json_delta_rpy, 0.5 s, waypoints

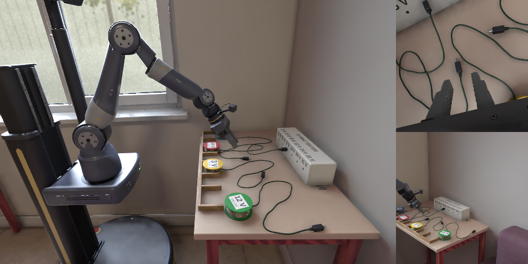R 604 69 83, 55 -9 -83, -17 -99 -1, 32. Base. Camera 491 -678 444, -5 92 -38, 100 3 -5

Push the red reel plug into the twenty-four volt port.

{"arm": {"position": {"x": 39.3, "y": 2.9, "z": -64.0}, "rotation": {"roll": -0.3, "pitch": 0.0, "yaw": -2.0}}}
